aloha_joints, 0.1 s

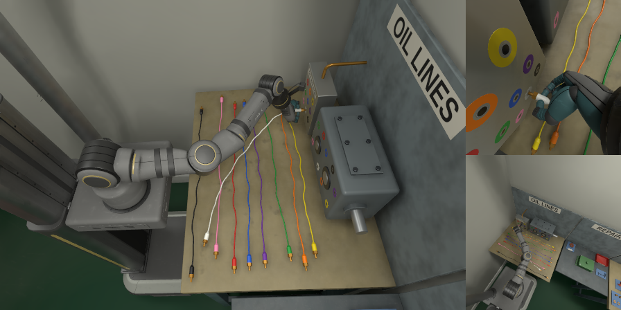R joints -1 104 109 58 -129 76 169, 635 319 44, 56 64 -53, 1 -64 -77, 3, tips 15 28 90, 15 48 91, 6 38 52. Torso joints 570. Base. Camera 430 -354 810, -5 54 -84, 100 -1 -7
[-0.010, 1.816, 1.902, 1.016, -2.260, 1.330, 2.955, 0.03, 0.015, 0.028, 0.090, 0.015, 0.048, 0.091, 0.006, 0.038, 0.052, 0.570, 0.000, 0.000, 0.000]

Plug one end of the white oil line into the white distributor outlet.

[-0.033, 1.804, 1.907, 0.967, -2.251, 1.323, 2.937, 0.00, 0.017, 0.044, 0.081, 0.019, 0.033, 0.081, 0.006, 0.038, 0.053, 0.570, 0.000, 0.000, 0.000]
